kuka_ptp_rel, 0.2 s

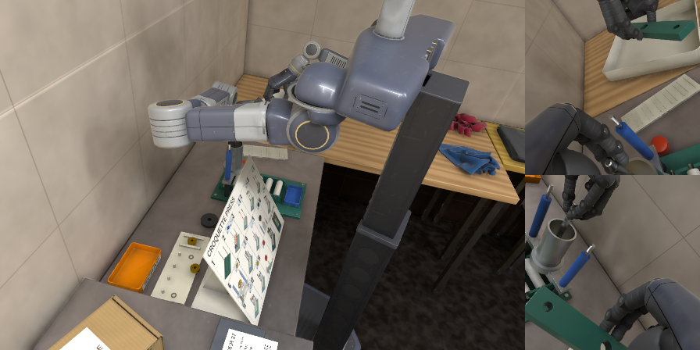R joints 89 58 -84 103 82 -71 -37, 422 -311 1078, 0 1 -100, 71 71 0, 25, tips 15 24 124, 24 64 126, 7 64 125, -10 43 56, -22 42 51. L joints 21 79 -104 90 73 -36 15, 451 -79 1055, -5 -9 -99, -47 88 -6, 3, tips 16 -37 124, 24 -55 125, 7 -55 126, -10 -43 56, -22 -42 51. Torso joints 755. Base. Camera -123 825 1744, 34 -69 -63, -85 -52 10

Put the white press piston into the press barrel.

R: GRIP(10.3)
L: PTP_REL {A1 -0.16, A2 0.09, A3 0.13, A4 -0.10, A5 0.11, A6 -0.10, A7 0.01}
L: GRIP(6.6)
L: SET_thumb({thumb_x -1.1, thumb_y 13.4, thumb_z 4.0})
L: SET_index({index_x 1.7, index_y -7.4, index_z 2.0})
L: SET_middle({middle_x 0.8, middle_y -9.1, middle_z 3.9})
